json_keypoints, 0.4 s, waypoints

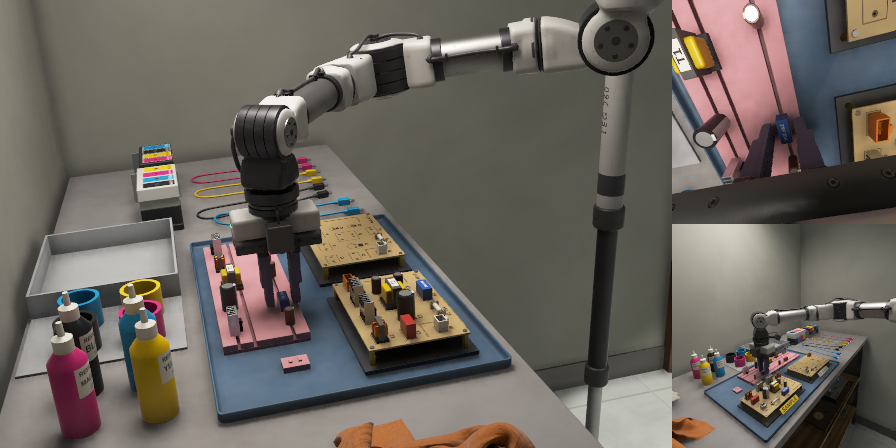R 807 105 36, 0 0 -100, -100 6 0, 24. Base. Camera 980 1039 490, -25 -90 -36, -95 29 -7
{"arm": {"points": [807.0, 105.2, 156.2, 829.1, 103.5, 36.2, 785.3, 106.2, 36.2]}, "base": [0.0, 0.0, 0.000]}

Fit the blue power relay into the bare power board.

{"arm": {"points": [807.0, 105.3, 155.5, 821.5, 104.0, 35.5, 792.8, 105.8, 35.5]}, "base": [-0.1, -0.1, 0.000]}
